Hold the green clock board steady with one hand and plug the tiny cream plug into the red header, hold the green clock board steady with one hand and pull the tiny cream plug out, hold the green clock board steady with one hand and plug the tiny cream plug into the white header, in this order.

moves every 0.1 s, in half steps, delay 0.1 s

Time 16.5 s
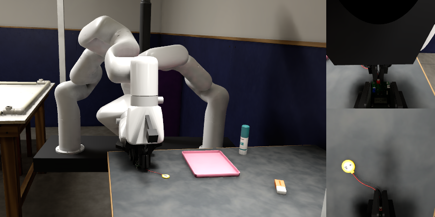C514 R492588455504599486404500472013e446515560 L488589465523537410403500475029e506528579

hold
R498496499500502500500
R497492501500504500500
R500492500500504500500
R501496496498502499500
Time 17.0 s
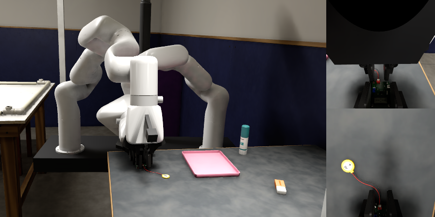C514 R491587455504599485403500474018e446515560 L488589465523537410403500475029e506528579

R502502494498502499500
R500504496
R501506498
hold
R499504502
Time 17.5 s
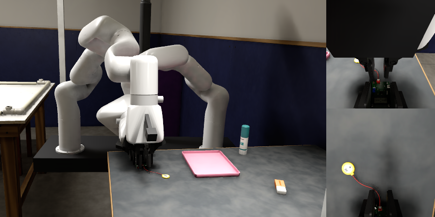C514 R492588454504599485403500475018e446515560 L488589465523537410403500475029e506528579

hold
hold
hold
R502498501
R503498499498498499488
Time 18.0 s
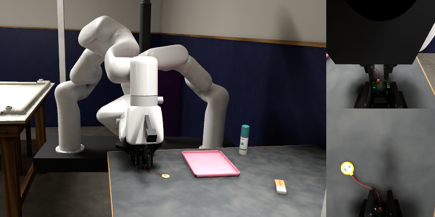C514 R492588454504599485403500475018e446515560 L488589465523537410403500475029e506528579

R503500499
R500502500500500500500
hold
R500500500
R500500500504500500500
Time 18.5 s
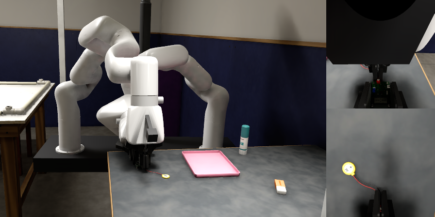C514 R492588454504599484403500475002e446515561 L488589465523537410403500475029e506528579

R500500500508500501500
R501502498511500504500
R502504501514500503500
R502504501516500504500
R498502499516500504500 L503500499
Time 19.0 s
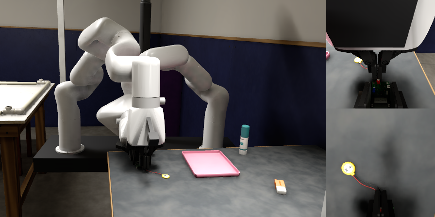C514 R492589454502600493403500475002e447518556 L488589465523537410403500475029e506528579

R503504503512500502500 L506500496
R502506507 L508500495500498500500
R502508511504498501500 L509498493
R501510513504498501497 L512496490
R503512516506498502500 L516496487498498499500
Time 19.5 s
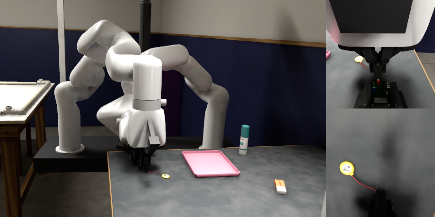C514 R492589454501600499403500474000e447522551 L488589465523538410403499475029e507527579

R502512518 L518496485
R502514518 L520496482497496497500
R503514520
R501516520508500503500 L520496480
L521496478
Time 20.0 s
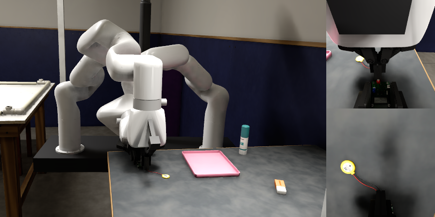C514 R493589455501600499403500474000e447521552 L489589466524538411403500474029e507527579

R502516518 L521496478
R502516518506498500500
R500512513504498500500 L515496482496498499500
R498508506502500501500 L509496486
R497504501 L504498489496500499500
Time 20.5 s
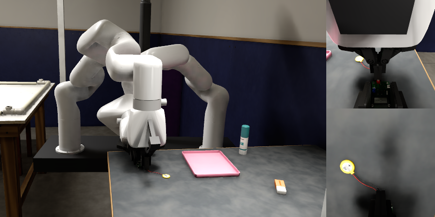C514 R493589455501600499403501474000e447521552 L489589466524538411403500475029e507527579

R496502499500500500503 L500498494
R496502500500500500500 L500498496498500499500
R497502501
R499500502 L497498497
R499500502500500500500 L496498500e495502507
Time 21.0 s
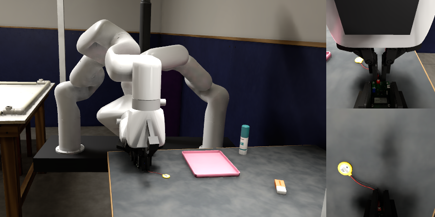C514 R492589454501600499403500474008e447521551 L489589465524537410403500474029e507528579

hold
hold
L503502499500500500500
hold
L500500500
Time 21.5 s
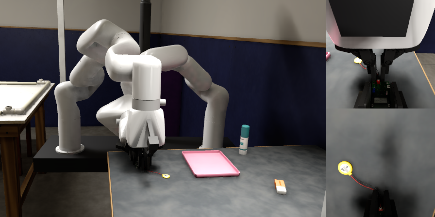C514 R492589454501600499403500474008e447521552 L488589465523537410403500475029e506528579

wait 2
R502500501
R501500503498502499500
hold
R500500500
hold
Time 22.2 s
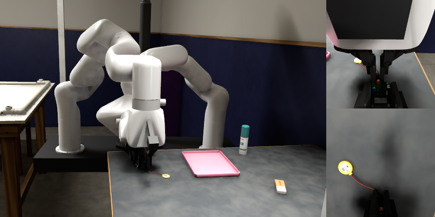C514 R492589454501600498403500475008e447520553 L488589465523537410403500475029e506528579

R500500500500500500492
hold
hold
hold
hold
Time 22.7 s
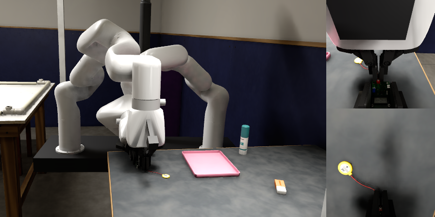C514 R492589454501600498403500475003e447520552 L488589465523537410403500475029e506528579

R501500498
R501500496
R502500494
hold
R501500498500500500500
hold
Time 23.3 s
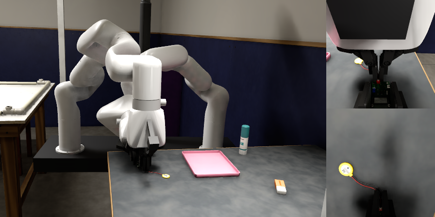C514 R492589454501600498403500475003e447521552 L489589465524537410403500475029e506528579

hold
R500500496
R501500492
R502500490
R502500490
R503500491
R501500492
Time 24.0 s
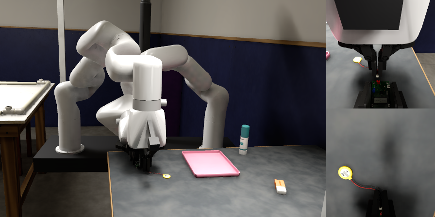C514 R493589452501600498403500475003e447523550 L488589465523537410403500475029e506528579

R501500492
R501502492
hold
hold
hold
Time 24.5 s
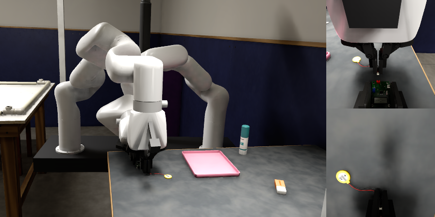C514 R493589450501600498403500475003e447525548 L488589465523537410403500475029e506528579

hold
hold
L500500500500500500525
hold
hold
hold
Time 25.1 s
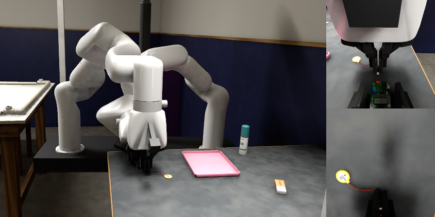C514 R493589450501600498403500475003e447524548 L488589465523537410403500475050e506528579

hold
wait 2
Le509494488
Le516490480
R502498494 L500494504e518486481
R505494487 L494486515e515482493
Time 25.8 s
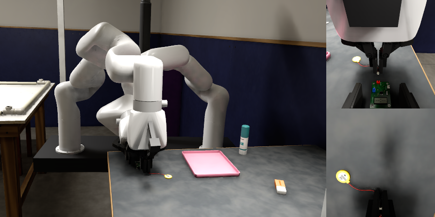C514 R493589450501600498403500475003e447525548 L488589465524537410403500475054e508526576

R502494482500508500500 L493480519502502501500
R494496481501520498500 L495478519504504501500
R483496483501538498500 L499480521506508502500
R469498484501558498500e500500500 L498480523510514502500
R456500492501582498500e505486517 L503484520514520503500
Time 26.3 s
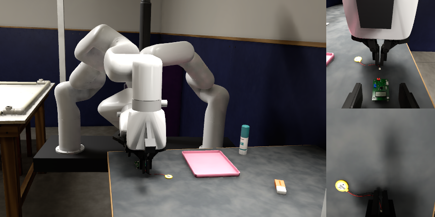C514 R492588446501600498401501489003e446528544 L487584470520539410402500478054e512521578

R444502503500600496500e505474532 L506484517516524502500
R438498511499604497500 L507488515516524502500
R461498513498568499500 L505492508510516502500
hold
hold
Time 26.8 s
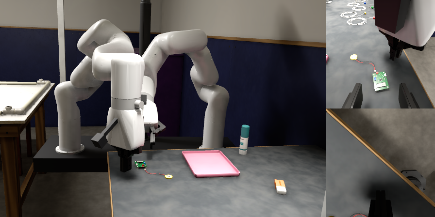C514 R480588447502600496422504563000e447522552 L488581474503550413400500496054e524508583

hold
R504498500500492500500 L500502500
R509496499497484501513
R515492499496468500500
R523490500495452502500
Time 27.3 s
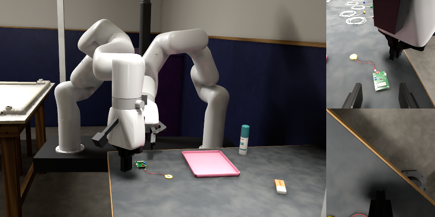C514 R480587447501600496419503558000e447522551 L488581474503550414400500496054e524508583

R526492503494442504500
R529494509492438504500
R531496516492436504500
R530500517492438504500
R530504517492440504500e503490520
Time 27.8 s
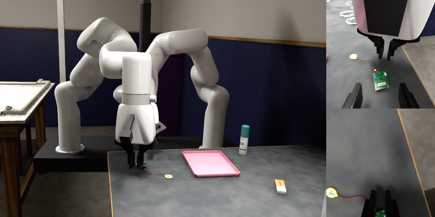C514 R488586449502599490400503505013e446519555 L488581474503550414400500496054e524508583

R525506518494448504500
R518514515497470503500
R511518510
R506520507
R505512504500500500500
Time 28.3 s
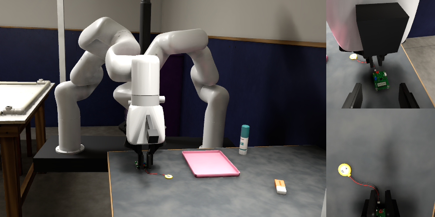C514 R493589453503599488403500475013e447518558 L488581474503550414400500496054e524508583

R500506500
hold
hold
hold
R500502500
R500504500
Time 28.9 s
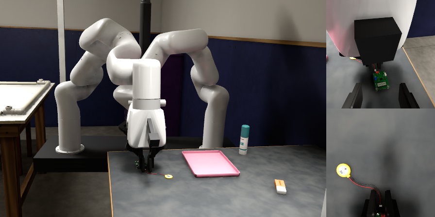C514 R493590453503599487403500475013e447518558 L488581474503550413400500496054e524508583

hold
hold
hold
hold
R501500498500500500494
hold
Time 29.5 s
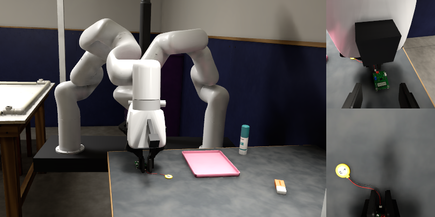C514 R493590453503599487403500475010e447518557 L488581474503550413400500496054e524508583

hold
R500500500500500500497
hold
hold
hold
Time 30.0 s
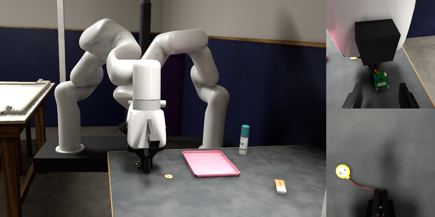C514 R493590453503599487403500475003e448518557 L488581474503550413400500496054e524508583

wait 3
R500498500
R501496498500502500500
R498490495500510500500
R493488491501522498500
R484488486503538499500
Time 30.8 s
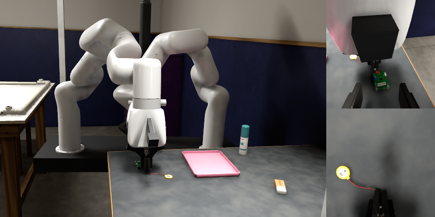C514 R493589452503599488401500483003e448518557 L488581474503550413400500496054e524508583

R478490485503550499500
R473496488503556497500
R469498491505558498500 L501498503503502499500
R468500495505560498500 L501498503504504500500
R468502499505560498500 L503496503504506500500
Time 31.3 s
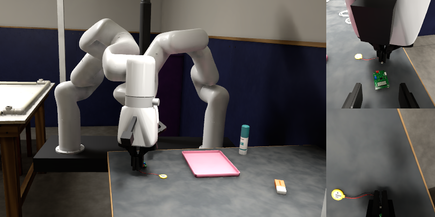C514 R485588449499600491406502533003e448520554 L489581474502551414400500497054e525507583

R471502504503558497500e507504505 L503498503504508500500
R468504505504560500500 L505496504506510500500
R471502510504560500500 L505494504508510501500
R472502513505558498500 L504496506508510501500
R474500518503556497500 L504496506509510499500
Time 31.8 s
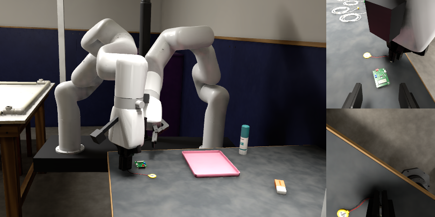C514 R478588451497600496436502577003e449520556 L489580475495556417400500506054e531503585

R479502522503554499500 L505496504507510498500
R484502520504548500500 L503496503506508500500
R489500517504540500500 L502498505506506500500
R491500512503526499500 L504498501504504501500
R498500510500516500500 L501498503502504501500
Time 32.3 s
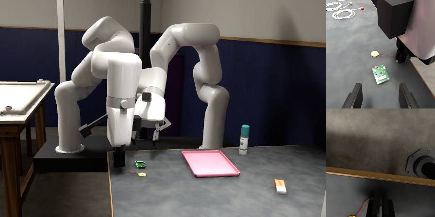C514 R474588456498600499471500596003e449518559 L490579476490560421401499512054e536501585

L501502503503502499500
R500498500500502500500
R500500500
hold
hold
L501500498
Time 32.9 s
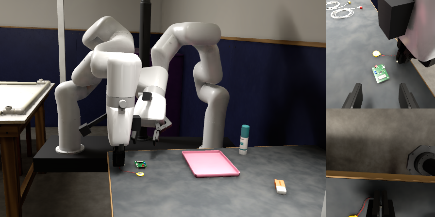C514 R473588456498600499474500597003e449518560 L490579476489561422401500513054e536501585

L501502492502506501500
L503504480504516500500
L507504469505528498500
L509506465505540498500
L512508468506548496500
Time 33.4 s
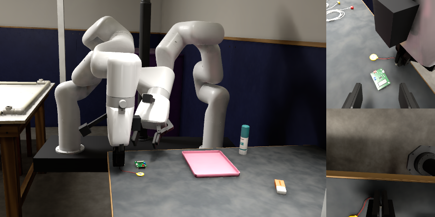C514 R473588456498600499474500597003e449518560 L491580471479563425404500527054e539500584

L516502474505554498500
L518498485504556501500
L523494496501554503500
L525496507500550504500
L520492514498542506500
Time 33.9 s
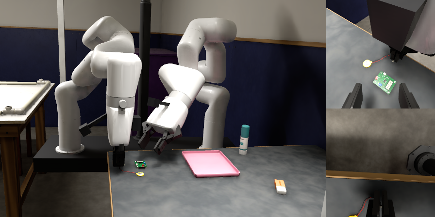C514 R473588456498600499474500597003e449518560 L496580467447565446429500570054e551496584

L518496515499532504500
L508496512499520502500
L504498506
hold
hold
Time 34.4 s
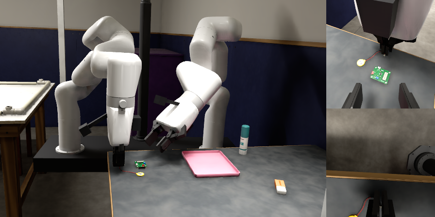C514 R474588456498600499474500597003e449518560 L498579470438564454440500580054e555496585

hold
R502500501 L498502499499504502500
L495504496498506506500
R506500502 L493506491497512509500
R508500501e508506501 L487508489494518515500
R510502502 L487512484491522518500e478514468
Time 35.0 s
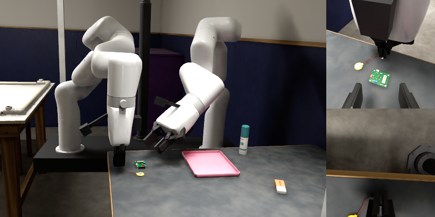C514 R474588456498600499474500597003e449518560 L497580468432560457446499584054e554496584

R511502504 L485516484491526520500e472518460
R509500503 L482514485490528522500
R512500502 L486516486490528522500
R510502502 L488518487491526520500
R509502503 L484520490492522516500
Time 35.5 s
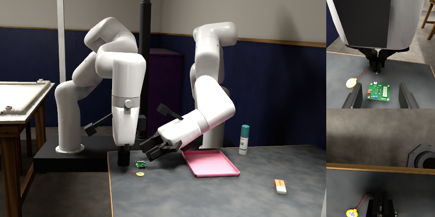C514 R477589457498600499474500597003e451519560 L492585464413542472469499595054e547503570

R511502504 L486520493496512511500
R514500503 L489518494
R512502502502500501500 L492514497499502502500
R506500502 L496510499
R504502501 L498504499
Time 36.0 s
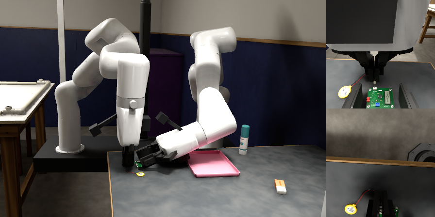C514 R480589458497600500474499597003e451520560 L490589463410537477475500597054e545506565

R504500501
hold
hold
L500500500500500500460
L500500500500500500460
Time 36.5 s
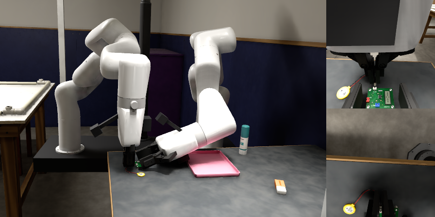C514 R480589458497600500474499597003e451520560 L490589463410537477475500597053e545506565

L500500500500500500460
L500500500500500500460
hold
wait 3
R502500501504502500500
R504500501508502501500
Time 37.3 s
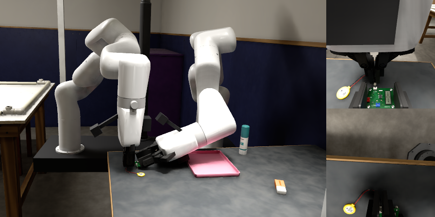C514 R480589458497600500474499597003e451520560 L490589463410537477475500597039e545506565

R502500501
R504500501504500501500
hold
hold
hold
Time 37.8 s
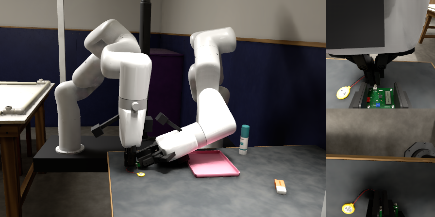C514 R481589458497600504475495597003e451522557 L490589463410537477475500597039e545506565

R500500500504502501500
R500500500508502501500
R503500499
R502500501
R506500502502500501500
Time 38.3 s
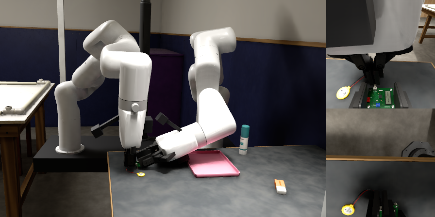C514 R482589458496600508476491597003e451523554 L490589463410537477475500597039e545506565

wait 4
R500500500
R498500499
R500500500
hold
hold
L500500500
R500502500
hold
hold
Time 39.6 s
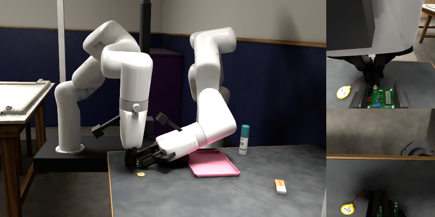C514 R482589458496600509476490597003e451524554 L490589463410537477475500597039e545506565

R501500503
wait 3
R500500500
R498502499
R500502500
hold
hold
R500500500498500499500
R500500500497500497500
R500498500495500496500
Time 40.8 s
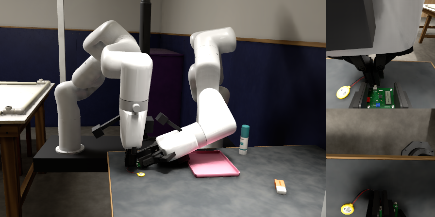C514 R482589458496600508476491597003e451524554 L490589463410537477475500597039e545506565

R500498500494500498500
R499498502492500499500
R500498500492500499500
hold
R502500501498500499500
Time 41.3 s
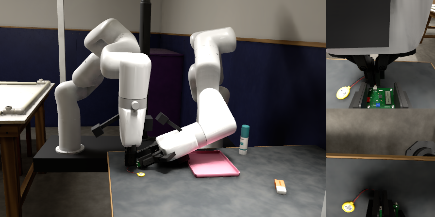C514 R482589458498600502476497597003e451521559 L490589463410537477475500597039e545506565

hold
hold
hold
R498500499 L496500499
R494500498 L492502497
R490500498 L488502498
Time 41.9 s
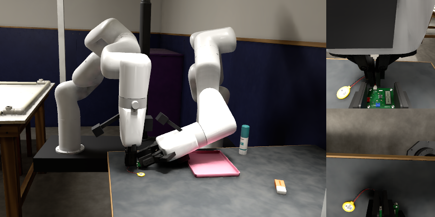C514 R482589458498600502476498597003e451520559 L490589463410537477475500597039e545507564

R486498497 L486500497
R486498497 L484500496
R485498494 L485500494
R488500498 L486502497
R492500497 L491502497
